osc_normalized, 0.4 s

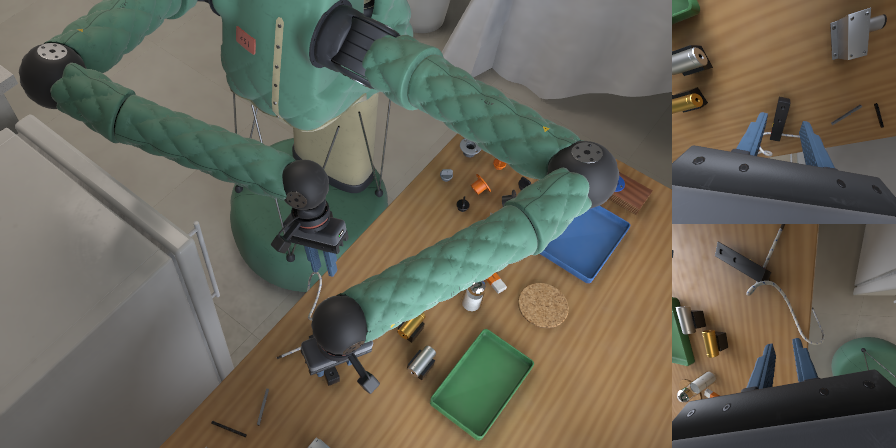R 502 436 889, 11 28 -95, 18 -95 -26, 25. L 657 571 902, -5 -9 -99, 85 -53 1, 46. Camera 1043 845 2092, -44 -31 -84, -58 81 0

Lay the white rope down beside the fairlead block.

[-0.036, -0.061, -0.202, -0.316, 0.058, 0.535, 0.62, 0.102, 0.149, 0.260, 0.000, 0.000, 0.000, 0.17]
